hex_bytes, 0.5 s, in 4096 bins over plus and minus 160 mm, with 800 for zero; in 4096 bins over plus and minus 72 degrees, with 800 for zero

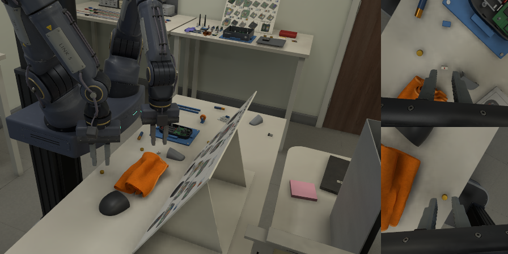R -212 565 772, 0 100 0, -99 0 -16, 24. L -58 563 895, 0 100 0, 97 0 24, 25. Base. Camera 1413, 4 49 87, 100 -7 0

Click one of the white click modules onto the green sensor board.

7FF8047FF800800800C8A7FD7FD95C800800800C65800800800
